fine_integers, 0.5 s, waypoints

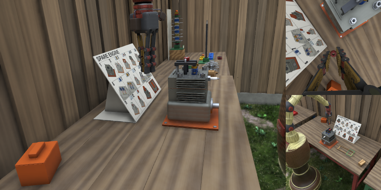R 613 -84 225, 1 0 -100, -86 52 -1, 18. Base. Camera 390 629 381, 31 -89 -33, -95 -30 -7
61268,-8390,22509,-15372,27279,-35,1810,0,0,0

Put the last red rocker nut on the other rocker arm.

51077,-15466,28385,-24075,20161,55,853,-6,5,1
